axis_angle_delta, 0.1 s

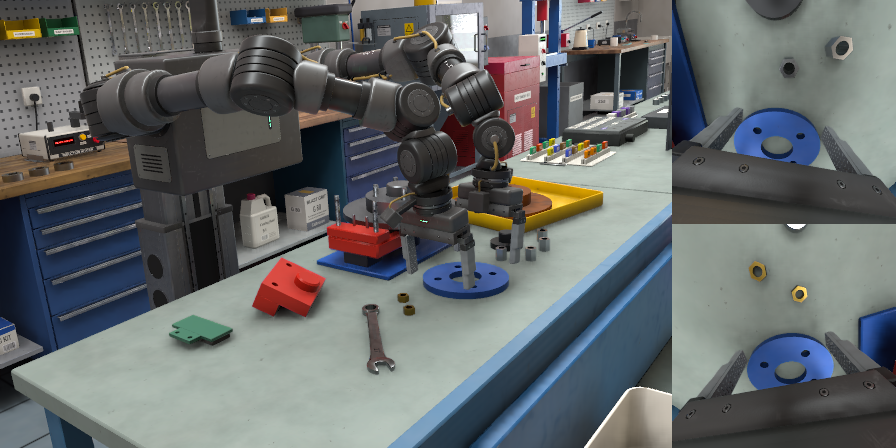R 632 -34 40, 1 12 -99, -100 9 1, 110. L 646 105 41, -1 -12 -99, 100 -10 0, 110. Base. Camera 1210 -950 459, -63 72 -29, 76 64 -7

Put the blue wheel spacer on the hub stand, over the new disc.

right position: 0.0 0.0 -0.3
left position: 0.0 0.0 -0.2; rotation: -0.33 -0.94 0.01 0.1
base: 0.0 0.0 0.0
